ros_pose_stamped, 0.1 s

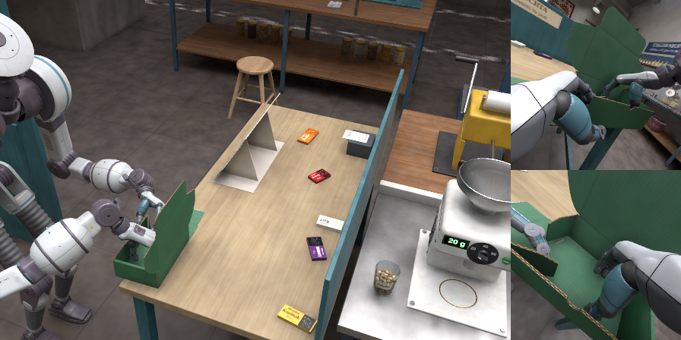R 629 -44 803, 0 1 -100, 96 26 0, 73, tips 20 11 153, 30 105 155, 6 105 154. L 551 74 809, 16 -90 -41, -96 -5 -27, 42, tips 22 -27 153, 30 -90 155, 6 -89 154. Base. Camera 1396 -1085 2135, -27 75 -60, 93 36 3
right_pose: {position: {x: 0.6290, y: -0.0440, z: 0.8027}, orientation: {x: -0.607, y: -0.795, z: -0.005, w: 0.004}}
right_gripper: {position: 0.0733}
right_thumb: {thumb_x: 0.0198, thumb_y: 0.0112, thumb_z: 0.1533}
right_index: {index_x: 0.0299, index_y: 0.1048, index_z: 0.1547}
right_middle: {middle_x: 0.0059, middle_y: 0.1050, middle_z: 0.1539}
left_pose: {position: {x: 0.5511, y: 0.0738, z: 0.8094}, orientation: {x: 0.558, y: -0.629, z: 0.463, w: 0.281}}
left_gripper: {position: 0.0420}
left_thumb: {thumb_x: 0.0217, thumb_y: -0.0272, thumb_z: 0.1528}
left_index: {index_x: 0.0301, index_y: -0.0899, index_z: 0.1546}
left_middle: {middle_x: 0.0060, middle_y: -0.0893, middle_z: 0.1541}
base: {forward: 0.0000, left: 0.0000, turn_left: 0.000}

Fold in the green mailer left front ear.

right_pose: {position: {x: 0.6282, y: -0.0444, z: 0.7952}, orientation: {x: -0.607, y: -0.794, z: -0.009, w: 0.000}}
right_gripper: {position: 0.0743}
right_thumb: {thumb_x: 0.0213, thumb_y: 0.0112, thumb_z: 0.1532}
right_index: {index_x: 0.0300, index_y: 0.1051, index_z: 0.1548}
right_middle: {middle_x: 0.0058, middle_y: 0.1058, middle_z: 0.1542}
left_pose: {position: {x: 0.5450, y: 0.0606, z: 0.8091}, orientation: {x: 0.559, y: -0.629, z: 0.463, w: 0.280}}
left_thumb: {thumb_x: 0.0222, thumb_y: -0.0269, thumb_z: 0.1532}
left_index: {index_x: 0.0295, index_y: -0.0897, index_z: 0.1545}
left_middle: {middle_x: 0.0060, middle_y: -0.0898, middle_z: 0.1540}
base: {forward: -0.0001, left: 0.0000, turn_left: 0.000}
